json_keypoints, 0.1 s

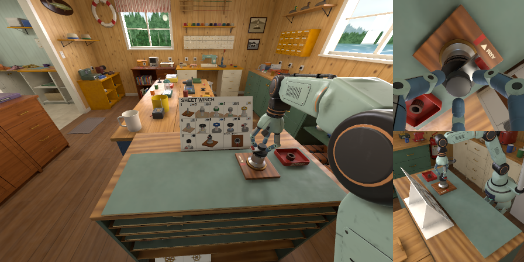R 501 -104 146, 1 0 -100, 94 33 1, 42, tips 0 -29 147, 25 15 147, -25 14 146. Base. Head -2 34. Camera 70 207 523, 82 -3 -57, -4 -100 0
{"arm": {"points": [499.6, -103.7, 265.8, 471.5, -114.4, 145.6, 529.8, -93.8, 146.0], "thumb": [0.0, -28.6, 146.7], "index": [25.2, 14.8, 146.7], "middle": [-25.1, 14.4, 146.4]}, "base": [0.0, 0.0, 0.000], "head": [-0.039, 0.602]}

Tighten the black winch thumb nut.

{"arm": {"points": [499.7, -104.1, 265.7, 479.9, -126.5, 145.5, 521.9, -81.5, 146.0], "thumb": [0.0, -27.9, 146.7], "index": [25.3, 14.8, 146.7], "middle": [-25.1, 14.1, 146.3]}, "base": [0.1, 0.0, 0.000]}
